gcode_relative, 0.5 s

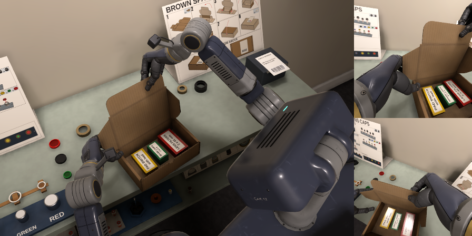R 605 3 1035, -14 45 -88, 99 8 -11, 0, tips 15 39 124, 20 50 125, 5 51 124, -13 51 122, -28 52 110. L 538 156 907, 27 -68 -68, -96 -18 -20, 37, tips 15 -21 124, 21 -74 125, 4 -73 125, -13 -73 122, -28 -75 109. Base. Camera -99 283 1758, 57 -31 -76, -50 -87 -2

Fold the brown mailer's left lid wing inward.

T1 G91 G1 X0.3 Y-0.4 Z-0.2 A0.0 B0.0 C0.0 S0.3
T1 M100 (index) 0.2 0.9 0.9
T1 M100 (middle) -0.1 -0.1 1.2
T1 M100 (little) 1.4 -0.7 -0.4
T2 G91 G1 X11.2 Y-35.4 Z-2.0 A-0.7 B-5.6 C19.8 S35.8
